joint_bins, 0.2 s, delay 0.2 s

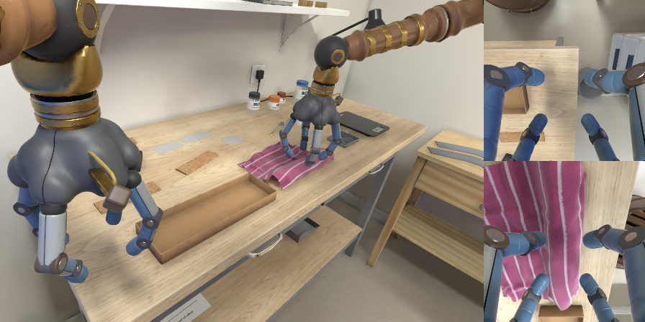R joints 62 67 -120 107 58 -71 -78, 545 -277 968, 0 0 -100, -70 71 1, 73, tips 0 -47 179, 47 0 179, 0 46 178, -46 0 179. L joints 79 65 -114 123 56 -85 5, 484 332 1049, 0 0 -100, -70 72 0, 80, tips 0 50 179, 49 0 179, 0 -50 179, -50 0 179. Torso joints 619. Base. Camera 161 407 1367, 59 -63 -51, -68 -72 10

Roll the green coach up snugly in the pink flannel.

127 125 126 123 125 131 127 96 128 128 128 128 128 128 128 128 128 128 128 128 128 128 128 128 128 128 128 104 128 128 128 128 128 128 128 128 128 128 128 128 128 128 128 128
